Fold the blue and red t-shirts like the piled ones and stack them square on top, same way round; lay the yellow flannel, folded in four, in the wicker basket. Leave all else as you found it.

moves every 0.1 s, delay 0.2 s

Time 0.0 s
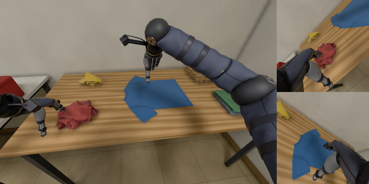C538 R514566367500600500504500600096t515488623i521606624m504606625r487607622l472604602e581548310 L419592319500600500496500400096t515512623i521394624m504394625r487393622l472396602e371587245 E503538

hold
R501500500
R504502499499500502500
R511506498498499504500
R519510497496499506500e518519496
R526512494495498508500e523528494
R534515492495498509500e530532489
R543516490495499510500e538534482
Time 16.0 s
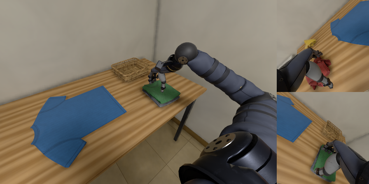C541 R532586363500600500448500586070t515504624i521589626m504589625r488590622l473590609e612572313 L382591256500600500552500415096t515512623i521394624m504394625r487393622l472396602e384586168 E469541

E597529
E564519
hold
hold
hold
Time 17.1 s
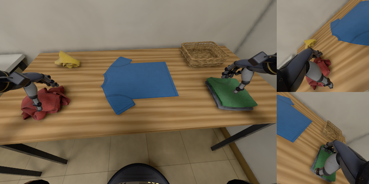C550 R597583331500600500500500600070t515504624i521589626m504589625r488590622l473590609e640569247 L414588316500600500501500400096t515512623i521394624m504394625r487393622l472396602e370583240 E500550

R474511512500498500500t500505500i500496500m500495500r500495500l500498500 L536507501500503500500t500495501i500506501m500507500r500505500l500503502e496480519
R472512513500498500500t500501500i500496500m500495500r500496500l499501499 L537509500500503500500t500491500i500512500m500511500r500511500l500505503e503497527
R473512512500498500500t500504500i500497500m500498500r500494500l499498498 L537509501500503499500t500495498m500511499r500512500
R474512512t501520497i500490499m500496499 L535509502500503499500t500493499i500508499m500512500r500512500l501509504
R477512510500499500500t500502500i500499500m500499500l500501498 L525507502t500499500i500501500m500502500r500505500l501507503
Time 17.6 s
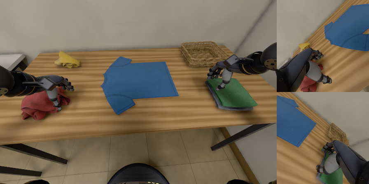C550 R584588336500600500496500600054t515514624i521583626m504583625r488583622l473583611e635577259 L431591316499600500496500400078t515499625i521407626m504404625r488406622l472402606e369576248 E500550

R486507506t499494500i500499500m500497500l500501499 L511503501t500485500i500509500m500505500r500503500l500507502
R495502502501499500500i500502500 Lt500497500i500503500l500502501
Rm500498500 Lt500490500i500505500l500502500
Lt500504499i500499500l500500499
R499501501t500504500i500496500m500496500r500496500l500495500 L501501501t500499500i500504500m500504500r500504500
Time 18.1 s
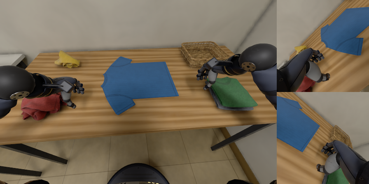C550 R577592340500600500494500600048t515516624i521578625m504580625r488579622l473582609e630583268 L440594317500600500494500400058t515488625i521416626m504414625r488414622l473413610e375583260 E500550

R494505505i500495500m500495500r500495500l500494500 L508504504500502500500t500492500i500512500m500512500r500512500l499506499
R489509509t500504500i500495500m500495500r500495500l500494500 L516509508500503500500i500511500m500512500r500512500
R483513514500499501500t500503500i500499500m500499500r500497500 L524514513500504500500t500495500i500502500m500501500r500506500l499505498
R480517517500498501500t501516497i500492499m500497499 L530517514500504500500t501481496i500508498m500504499r500503500l500504499
R479518515500498500500t500503500i500498500m500499500 L532518511501504500500t500496499i500504499m500502500l500503500
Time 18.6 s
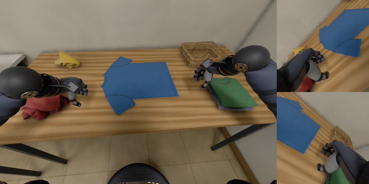C550 R574595343500600500494500600039t515520624i521573625m504574625r488574622l473575609e628585270 L444596320500600499491500400040t515480625i521426626m504426625r488425622l473421610e377586263 E500550

R480518510t501514497i500491498m500494499 L532517507501504500500t501485496i500511498m500507499
R480516506t500493502i500503501m500500501 L533515501t499505501i500499501m500500501r500501500l500501500
R481516503500500500500 L534514497500502500500t499508501i500496501m500500501
R482516501 L534514496500502500500t499511502
R483516501i500502500 L533513497500502500500
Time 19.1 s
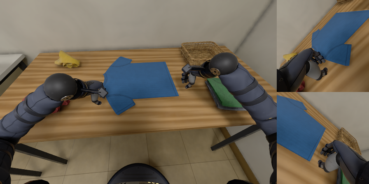C550 R562604349500600500492500600027t516528623i521569625m504571625r488573622l473575609e620592277 L462605323500600500485500401025t516470623i521432625m504428625r488427622l473425609e390596276 E500550

R485515501 L529513497500502499500
R489516500 L524514497
R492517500 L518517496
R495518500 L514517494
R497515500 L508514494
